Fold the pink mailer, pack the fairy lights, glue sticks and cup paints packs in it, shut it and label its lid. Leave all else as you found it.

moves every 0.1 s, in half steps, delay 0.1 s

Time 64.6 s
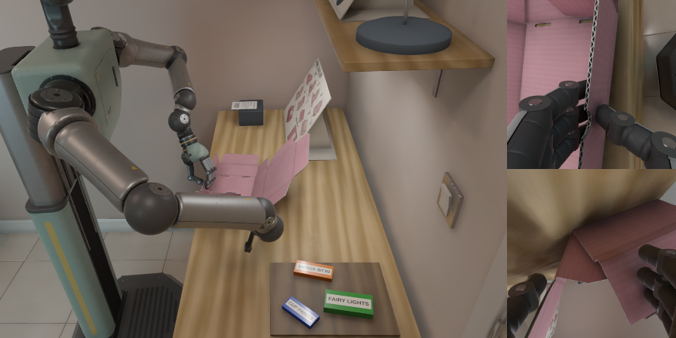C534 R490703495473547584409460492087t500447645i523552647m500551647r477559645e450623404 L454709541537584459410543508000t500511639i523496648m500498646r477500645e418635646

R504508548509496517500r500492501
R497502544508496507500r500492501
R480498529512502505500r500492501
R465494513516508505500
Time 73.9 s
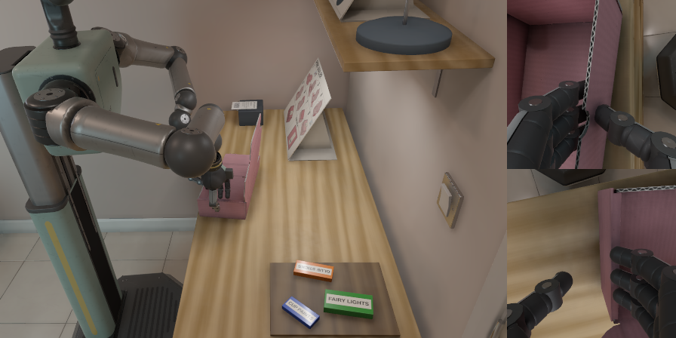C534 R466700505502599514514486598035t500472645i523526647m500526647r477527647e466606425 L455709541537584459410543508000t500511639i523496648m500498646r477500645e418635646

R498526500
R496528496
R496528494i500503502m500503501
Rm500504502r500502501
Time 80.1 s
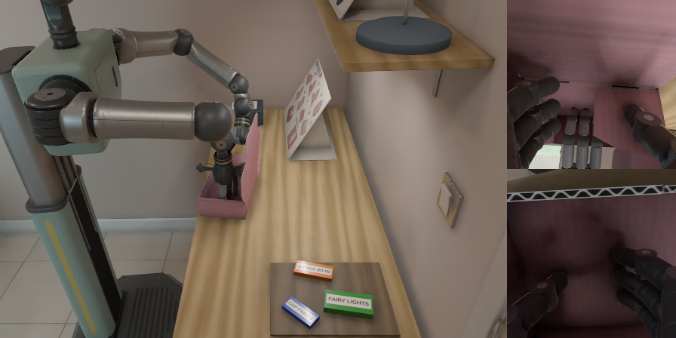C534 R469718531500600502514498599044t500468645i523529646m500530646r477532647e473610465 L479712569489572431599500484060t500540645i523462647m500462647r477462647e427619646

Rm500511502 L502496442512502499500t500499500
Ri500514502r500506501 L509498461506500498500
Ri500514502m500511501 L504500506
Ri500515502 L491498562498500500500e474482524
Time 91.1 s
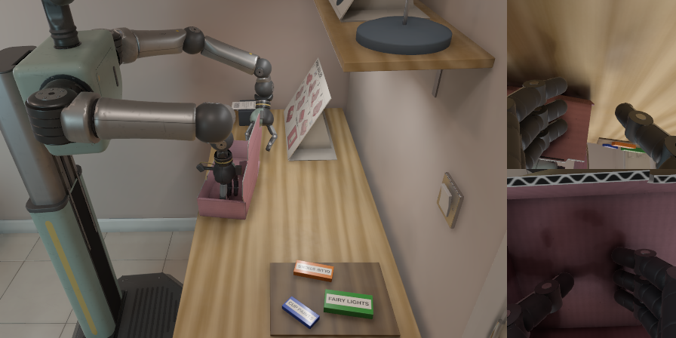C534 R470718532500600502514498599036t500474643i523527645m500528645r477529646e473611466 L501706594491578439599513501046t500532645i523469647m500469647r477470647e439615638

L470492494512426559500
L464492493510426557500
L459488485510428557500
L450486478510428557500r500499500e458508531
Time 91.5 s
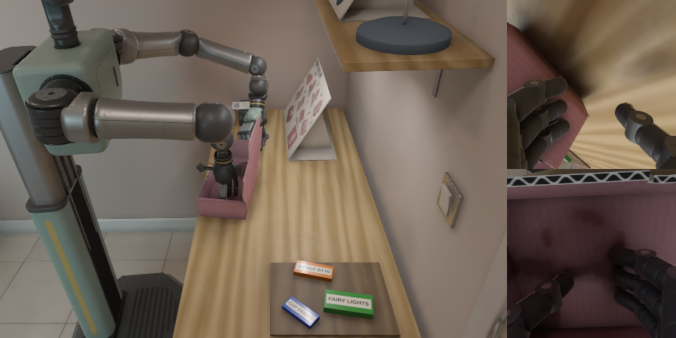C534 R470718532500600502514498599036t500474643i523527645m500528645r477529646e473611466 L494704593490579439569549553046t500532645i523469647m500469647r477472647e433618642

L450486466510434551500
L451486458511442543500r500498500
L462488449508460529500r500497500
L476492442507484513500r500497500
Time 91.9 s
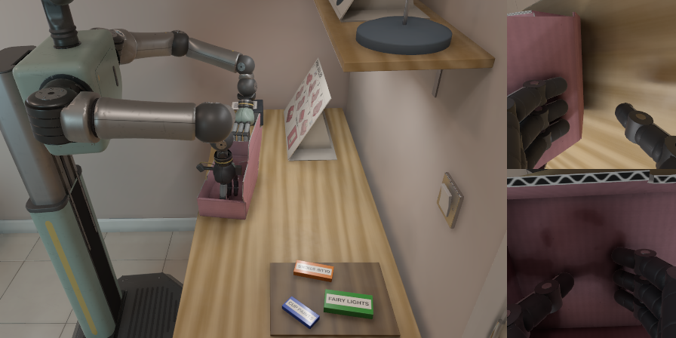C534 R470718532500600502514498599036t500474643i523527645m500528645r477529646e473611466 L483701585491580440515560578045t500532645i523469646m500470647r477471646e422621650

L490496451m500499500
L498498474502500500500r500499500
hold
Lm500499500
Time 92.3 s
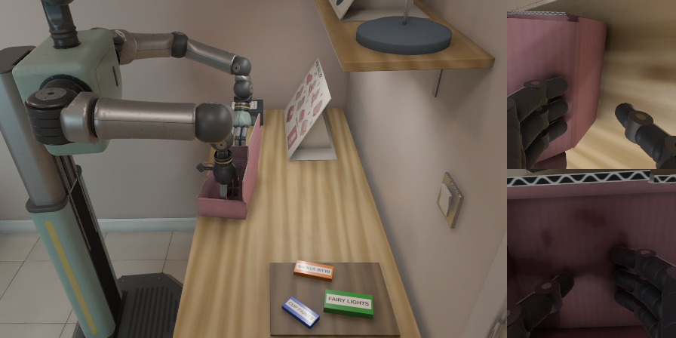C534 R470718532500600502514498599036t500474643i523528645m500528645r477529646e473611466 L481700578491581442513559580045t500532645i523469646m500470647r477469646e423622649

hold
Lm500498500
L498500496
L497500486502500500500
L496502474504500500500
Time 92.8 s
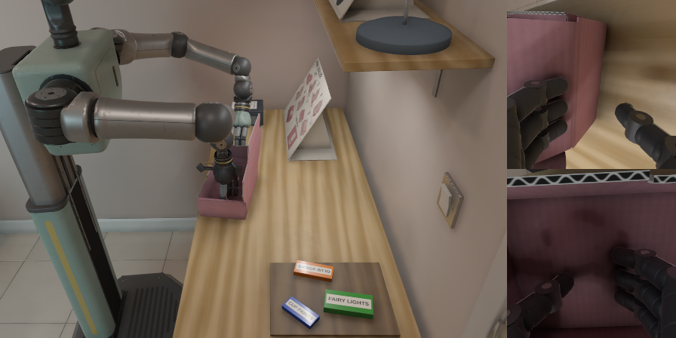C534 R470718532500600502514498599036t500474643i523527645m500528645r477529646e473611466 L481700578491581442513559580045t500532645i523469646m500469646r477469646e423622649

L495508465508500499500
L495512465512500497500
L494516471520502496500
L496522472528502496500
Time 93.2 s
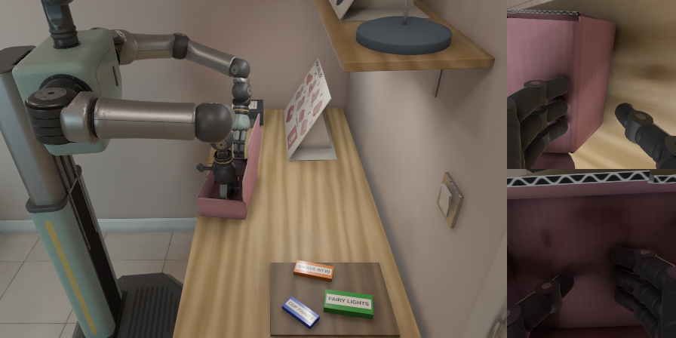C534 R470718532500600502514498599036t500474643i523527645m500528645r477529646e473611466 L480701573492584446514555583045t500532645i523470646m500470646r477470646e424623647

L496526472537500495500i500498501r500498501
L496526476541500493500i500499501m500501500e549496462
L494524479543500493500r500500501e560482452
L495524482545500493500e571472439
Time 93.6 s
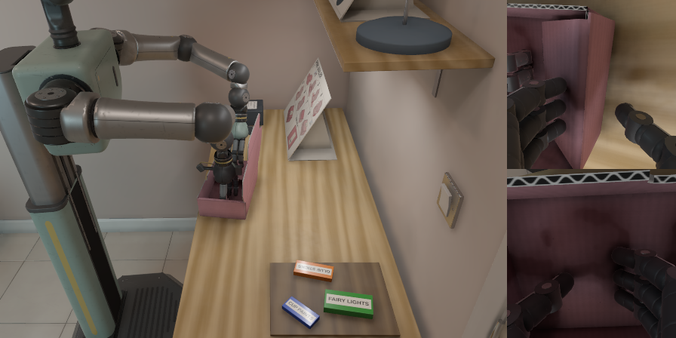C534 R470718532500600502514498599036t500474643i523528645m500528645r477529646e473611466 L480706568495594467516534593047t500532645i523468647m500468646r477468646e432623641

L499530488545500493500e574468429
L500532496541500493500i500501500r500502500e566470429
L500520500527500494500m500502500e540480453
Li500502500
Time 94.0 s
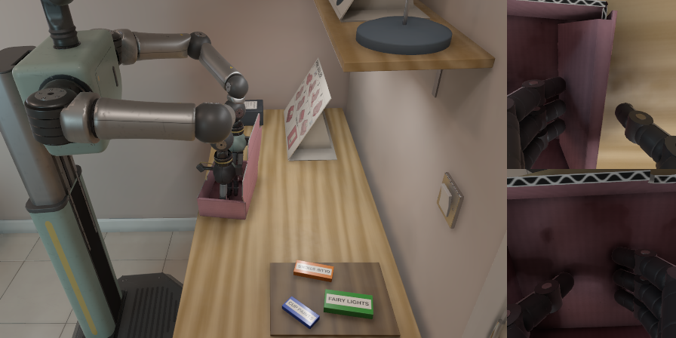C534 R470718532500600502514498599036t500474643i523528645m500528645r477529646e473611466 L479712566499600497516503599047t500532645i523468647m500468646r477467647e447616627

L500502502r500502500
Li500502500r500502500
hold
L500500498
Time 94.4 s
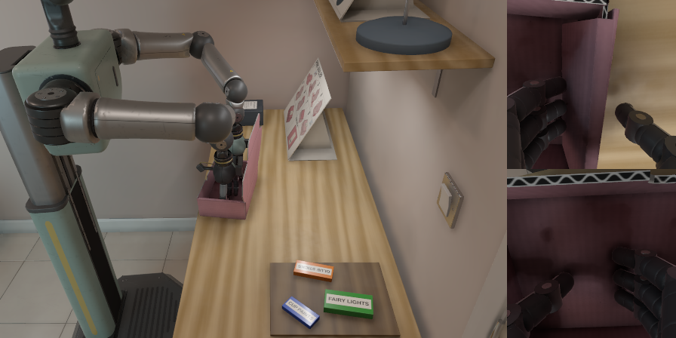C534 R470718532500600502514498599036t500474643i523528645m500528645r477529646e473611466 L479713567501600502516498599046t500532645i523468647m500469646r477468647e448615625

Lt500483500i500499499m500499500r500499499
Lt500477496i500500499m500502500r500500499
Lt500477496i500510501m500508502r500510501
Lt500477493
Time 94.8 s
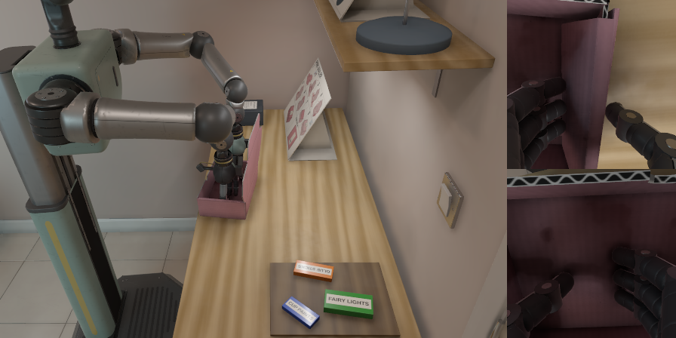C534 R470718532500600502514498599036t500474643i523528645m500528645r477529646e473610466 L479713567501600502516498599028t500515643i523469647m500469647r477469647e448615625

Lt500481494
Lt500479492i500506500r500506500
Lt500479491
Lt500478490m500506499
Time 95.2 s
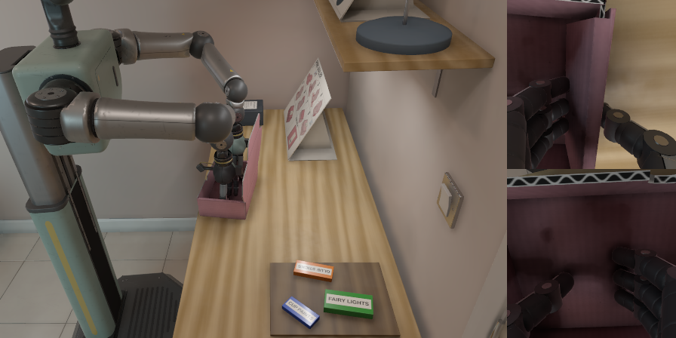C534 R470718532500600502514498599036t500474643i523528645m500528645r477529646e473610466 L479713567501600502516498599020t500509643i523471649m500471649r477471649e448615626

Li500508499m500507499r500508499
Lt500480490m500508499r500509498
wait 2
L498502496
L500500500502500500500e506488494
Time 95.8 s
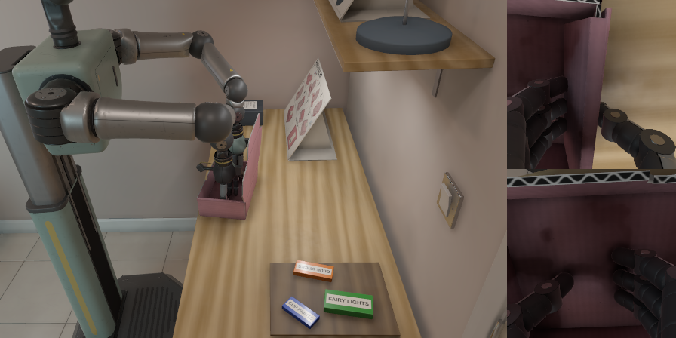C534 R470718532500600502514498599036t500474643i523527645m500528645r477529646e473610466 L480713567501600501516499599020t500508644i523470649m500470649r477470649e448615626

L500500504e509482493
L502500506e506484494
L501500508504500500500
L501498510
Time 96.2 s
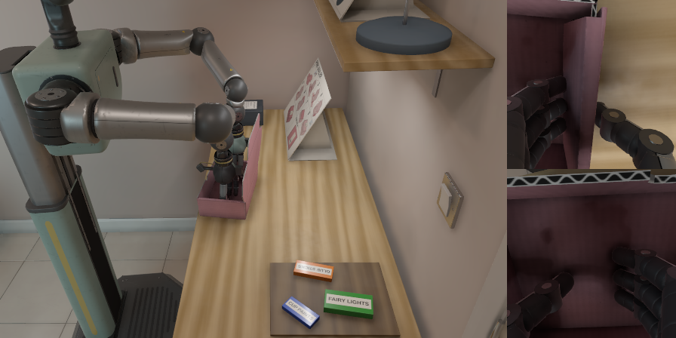C534 R470718532500600502514498599037t500474643i523528645m500528645r477529646e473611466 L480713568500600501517499599019t500506643i523469650m500469650r477469649e449612626

L501498508504500498500
hold
hold
Lt500484488i500517497m500517497r500516498
Lt500483487i500516497r500515498
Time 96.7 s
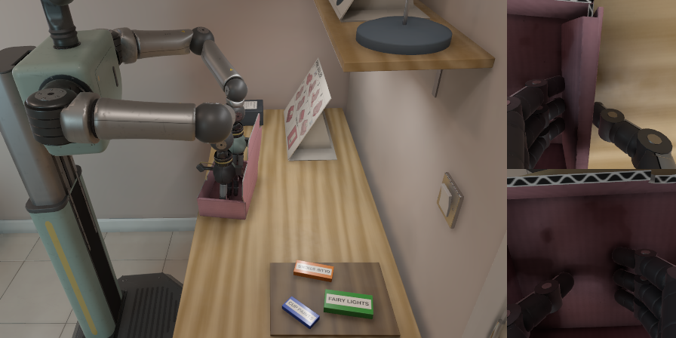C534 R470718532500600502514498599037t500474643i523528645m500529645r477529646e473611466 L480713568500600502517498599019t500505643i523468650m500468650r477468649e449612626

hold
Lm500515498
hold
Li500513498
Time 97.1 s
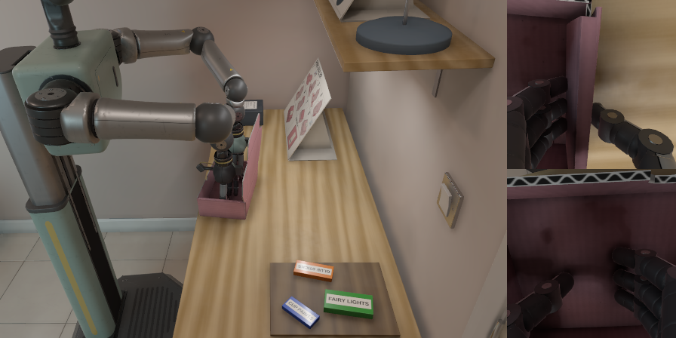C534 R470718532500600502514498599037t500474643i523528645m500528645r477529646e473611466 L480713568501600502517498599015t500503641i523471649m500471649r477471649e449612626

Lm500511498
L500498504
hold
hold
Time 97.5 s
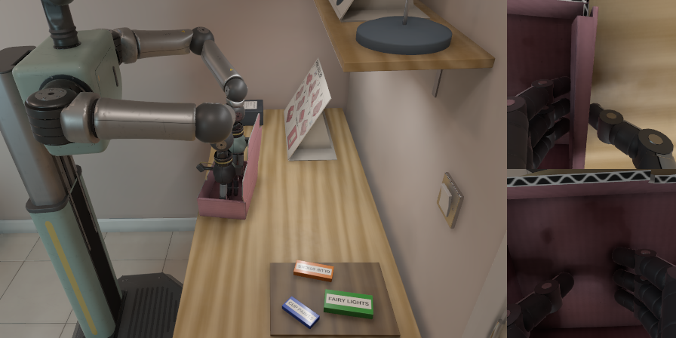C534 R470718532500600502514498599037t500474643i523528645m500528645r477529646e473611466 L480713569501600502516497599011t500502640i523474649m500473649r477473649e449612626

L500502502
L498508500
L498512500
L498516500
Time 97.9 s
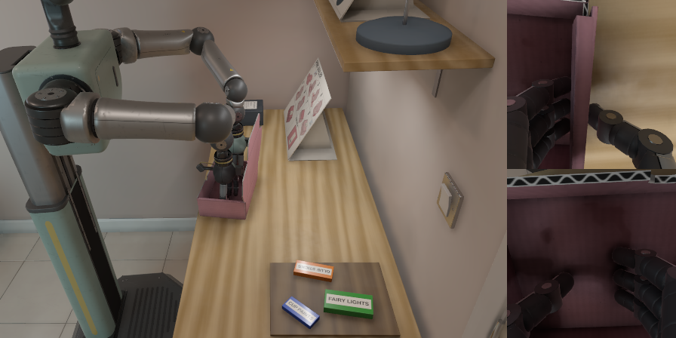C534 R470718532500600502514498599037t500474643i523528645m500528645r477529646e473611466 L480713569501600502516497599010t500502640i523474649m500474649r477474649e449612626

Lm500510498r500510498
hold
hold
Li500513499m500513499r500512499
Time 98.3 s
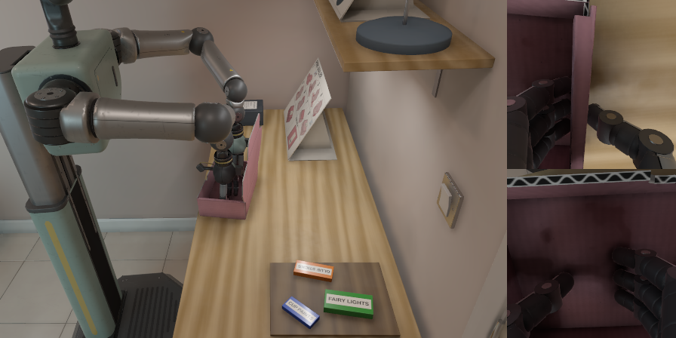C534 R470718532500600502514498599037t500474643i523528645m500528645r477529646e473611466 L480713569501600502516498599010t500502639i523474649m500474649r477474648e449612626

hold
hold
hold
Lt500486491
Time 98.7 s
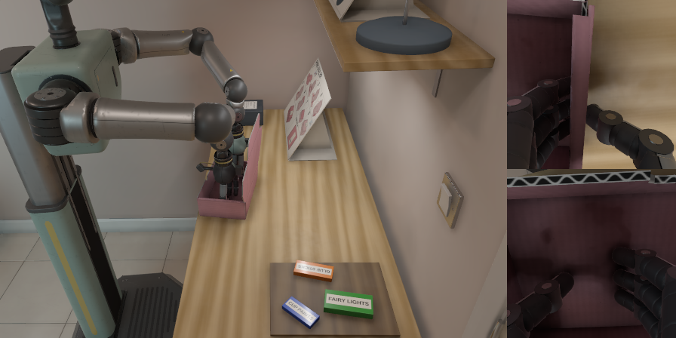C534 R470718532500600502514498599037t500474643i523528645m500528645r477529646e473611466 L480714569501600502516498599004t500500638i523478650m500478650r477478649e449613626

Li500510498m500510498r500509499
Li500511498m500511498r500510499
hold
hold
